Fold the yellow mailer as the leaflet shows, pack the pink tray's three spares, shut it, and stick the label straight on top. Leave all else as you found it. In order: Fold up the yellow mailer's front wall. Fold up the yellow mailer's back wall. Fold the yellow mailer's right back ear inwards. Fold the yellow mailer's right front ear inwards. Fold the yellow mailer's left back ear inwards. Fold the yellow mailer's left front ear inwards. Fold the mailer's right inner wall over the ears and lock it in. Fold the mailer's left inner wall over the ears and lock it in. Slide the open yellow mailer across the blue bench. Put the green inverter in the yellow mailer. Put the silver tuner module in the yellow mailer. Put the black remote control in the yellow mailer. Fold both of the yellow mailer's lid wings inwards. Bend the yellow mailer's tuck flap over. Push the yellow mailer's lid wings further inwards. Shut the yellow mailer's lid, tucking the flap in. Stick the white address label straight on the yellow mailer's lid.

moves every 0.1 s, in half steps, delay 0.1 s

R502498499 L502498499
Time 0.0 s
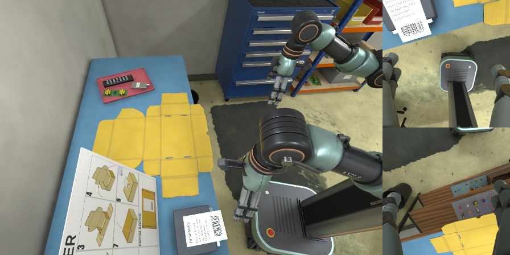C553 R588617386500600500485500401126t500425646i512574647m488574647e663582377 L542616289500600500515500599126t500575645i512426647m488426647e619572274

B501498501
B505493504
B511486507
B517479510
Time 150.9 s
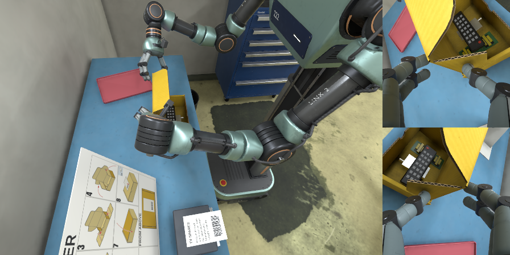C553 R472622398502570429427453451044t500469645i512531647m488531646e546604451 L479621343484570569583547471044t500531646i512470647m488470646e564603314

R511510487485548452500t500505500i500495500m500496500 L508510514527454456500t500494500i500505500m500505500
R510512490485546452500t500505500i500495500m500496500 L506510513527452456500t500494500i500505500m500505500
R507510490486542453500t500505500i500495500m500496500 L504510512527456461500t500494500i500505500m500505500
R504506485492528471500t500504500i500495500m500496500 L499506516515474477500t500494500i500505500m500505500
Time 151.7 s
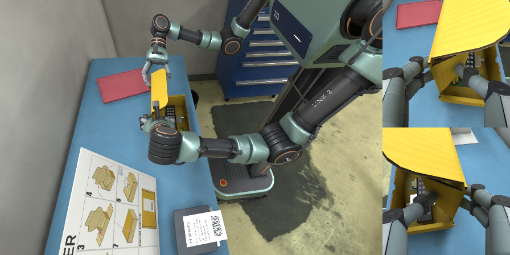C553 R474625392498558419400493498026t500479645i512523647m488523646e552607451 L479625349478558578597506523024t500521646i512480647m488479647e570606316

R500498483t500505499i500496499m500498500 L494498516t500492497i500505498m500504498
R497496490t500508499i500495499 L494496509t500494498i500506498m500505498
R495496496t500507498 L495496503t500495499i500507498m500506499
R494498499t500505499i500496499m500498499 L496498501i500507498m500506499
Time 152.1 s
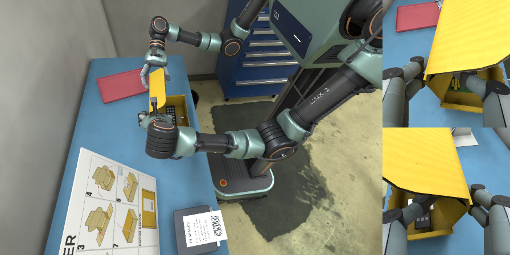C553 R473625388498558419400493498024t500480645i512521646m488520646e552607447 L478625352478558578597506523016t500514644i512481646m488482645e568605319

R496498501t500505499i500495499m500496499 L497498500t500495498i500507498
Rt500505499m500495499 Lt500493498i500507498m500506499
Rt500506498i500495499m500495499 Lt500492497i500507498
Rt500507498i500495499m500495499 Li500507498m500506498
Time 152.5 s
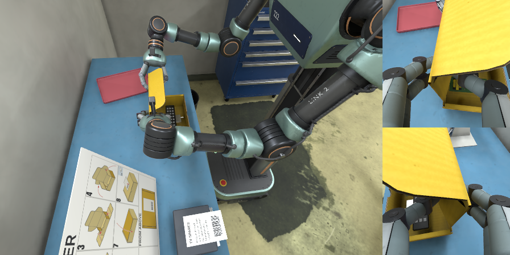C553 R471625388498558419400493498017t500484644i512518646m488518646e550606447 L476625352478558578597506523009t500512643i512485645m488486645e567605319

Rt500507498i500494499m500495499 Lt500493498i500508498m500507498
Rt500507498i500494498m500494498 Lt500493498i500508498m500507498
Rt500507498i500493498m500493498 Lt500492497m500507498
Rt500507498i500493498m500492498 Lt500491496i500508497
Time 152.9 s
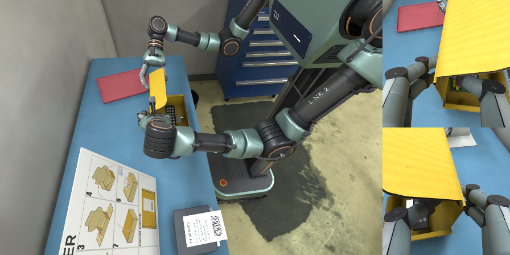C553 R471625388498558419400493498009t500489643i512515645m488515645e550606447 L476625352478558578597506523004t500509643i512488645m488488645e567605319

Rt500507498i500492498m500492498 Lt500490496i500509497m500508497
Rt500507498i500492498m500492498
Rt500508497i500491497m500492497
R506496501m500491497
R507496500t500509496i500491497
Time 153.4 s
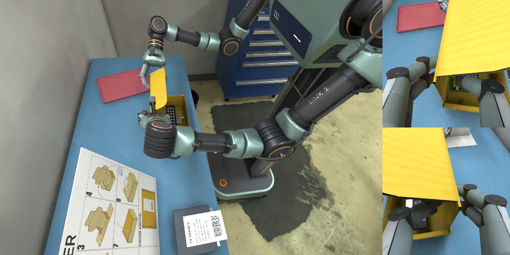C553 R471625388498558419400493498003t500491643i512511645m488512645e550606447 L477625352478558578597506523003t500509644i512489645m488489645e567605319

R506496501
hold
Rt500511495i500489496m500490496
Rt500513494i500488495m500488495
Rt500510495i500491496m500491496 L503498500t500493498i500506498m500506498
R507496500t500503499i500498499m500498499 L506498501t500498499i500502499m500502499
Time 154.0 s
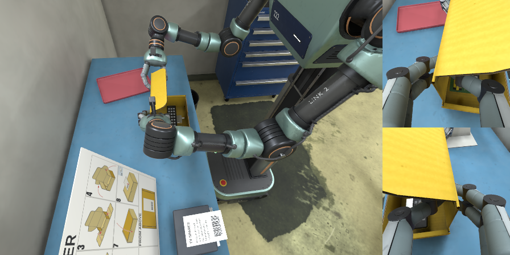C553 R472625389498558419400493498002t500491643i512511645m488511645e551607447 L477625352478558578597506523003t500509644i512489646m488488645e567605319

R510496500t500499500i500501500m500501500 L510498503t500501500i500499500m500499500
R512498499t500497500i500502500m500503500 L512500504t500502500i500498500m500498500
R511496502t500496500i500503500m500503500 L510498500t500504500i500497500m500497500
R506496513t500495500i500505500m500504500 L509494489t500506500i500496500m500496500
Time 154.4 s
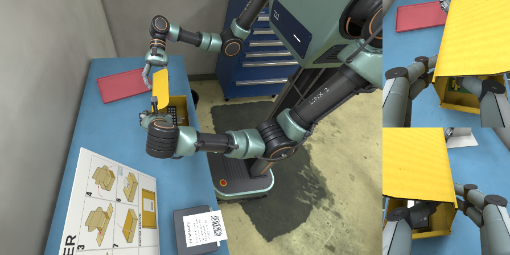C553 R474625389497558419400493498007t500489644i512513646m488514646e552607447 L478625352478558578597506523008t500511644i512486646m488485646e568606319

R503494525t500484500i500515500m500514500 L511492477t500517501i500486500m500486500
R500492532t500473500i500526500m500525500 L510490473t500528500i500475500m500475500
R502490533t500462499i500529500m500531500 L511490470t500538498i500465498m500466499
R502490530i500519500m500519500 L509490471t500530498i500479500m500480500
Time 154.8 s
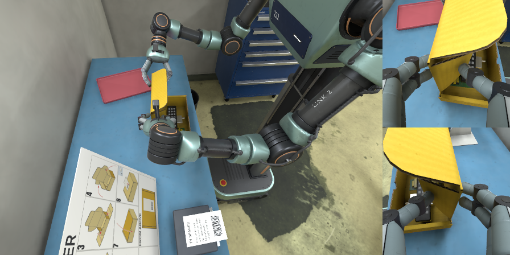C553 R474623394497558419400493498045t500469645i512531646m488531646e553607452 L480623347478558578597506523046t500532645i512469647m488468646e570605315

R502490530t500489500i500508500 L511490470t500510500i500492500m500493500
R502490530t500503501m500501500 L511490470t500497501
R501490529497500495500 L509490474502500496500t500493502
R497490517491504477500t500505501 L503490483513496481500
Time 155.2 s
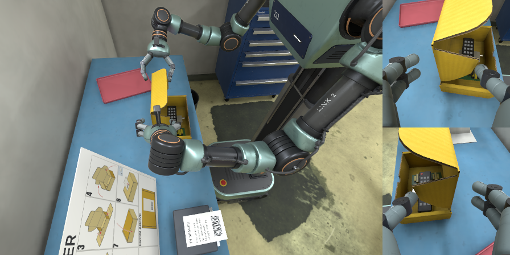C553 R474622401498558419400493498075t500452645i512544646m488544646e552606459 L481622341478558578597506523076t500548645i512455646m488455646e571604309

R493488507487506458500 L497488492526494464500
R492488503484506450500 L492488496530494456500t500499500
R492486503483508448500 L494486495530492456500
R495484503483508448500 L497484495530492456500
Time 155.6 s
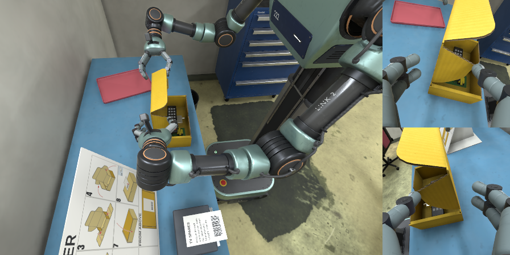C553 R473619402511547413403525501072t500455645i512544646m488544646e546603461 L480619339489547587594475525073t500546646i512456647m488456647e566601305

R497482502482508451500 L498482497530494456500
R497482502482508451500 L496482498530494456500
R496482501484506450500 L496482501529492457500
R494480492484508450500 L493480507530492456500
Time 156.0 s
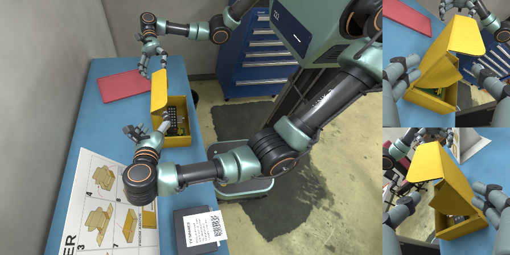C553 R472615403520529406420559501072t500455645i512544646m488544646e540600462 L479615338497529596578440520072t500545645i512456647m488456647e559597304

R498482477485508454500 L492482520528494460500
R507490448490504475500 L493490552517496478500
R513496429495500493500 L494496571
R512498452 L499498550
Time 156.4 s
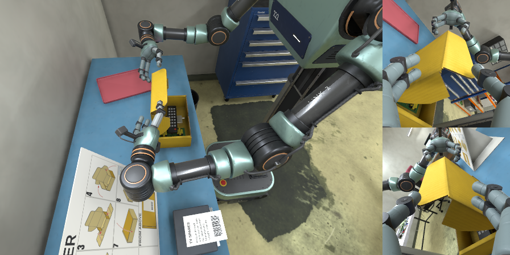C553 R471612394522514404438578497072t500455645i512544646m488544646e538599457 L477612346498513599561422512072t500545645i512456647m488456647e555596307

R507498485
L501498502
hold
hold
Rt500501500i500499500m500499500 Lt500499500i500501500m500501500
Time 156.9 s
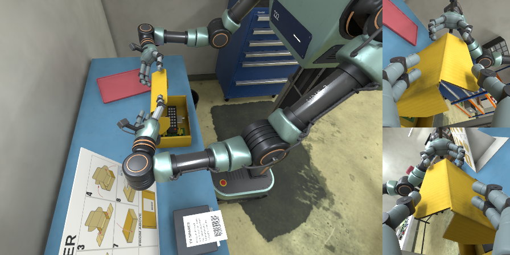C553 R472612390523514404438578496072t500455645i512544646m488544646e539600453 L477612350498514599561422512072t500545645i512456647m488456647e556597311

R504502502501502502500t500509500i500491500m500490500 L503500500498502501500t500491500i500509500m500509500
R507506503502502503500t500512500i500488500m500488500 L503504500497504502500t500488500i500512500m500512500
R508506501502500506500t500512500i500488500m500488500 L506506501497504507500t500488500i500512500m500512500
R508504501501496512500t500512500i500488500m500488500 L508506501495504511500t500488500i500512500m500512500
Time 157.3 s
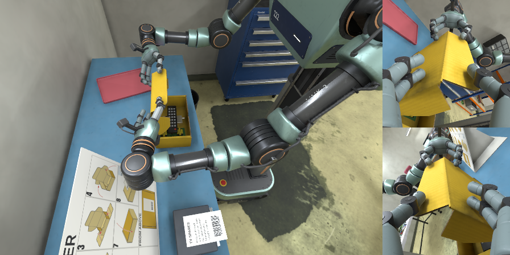C553 R473613391522515404436577498055t500464646i512536646m488536646e540601454 L477613350499515599563423512056t500537646i512464647m488464647e555597311

R510504500503492522500t500512500i500488500m500501500 L510504503492508520500t500488500i500512500m500512500
R510504500505490531500t500504499i500498500m500498500 L510504503486510529500t500497500i500502500m500502500
R509506499506490535500t500509498i500494499m500493499 L510506503484510533500t500493498i500505499m500505499
R507508500506490540500t500513496i500492498m500486498 L508508501484510536500t500488497i500509498m500509498
